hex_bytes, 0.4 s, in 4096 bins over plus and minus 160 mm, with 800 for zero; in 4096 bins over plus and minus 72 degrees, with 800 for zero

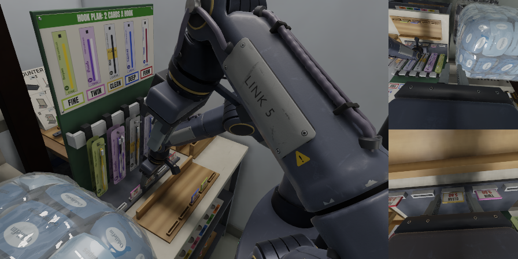R -126 675 691, -27 95 17, -50 1 -86, 61. L -41 236 334, -35 92 20, -50 0 -86, 17. Base. Camera 721, 4 54 84, 100 -8 0

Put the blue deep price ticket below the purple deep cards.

7F980076080080080071B800800800800800800D8B800800800
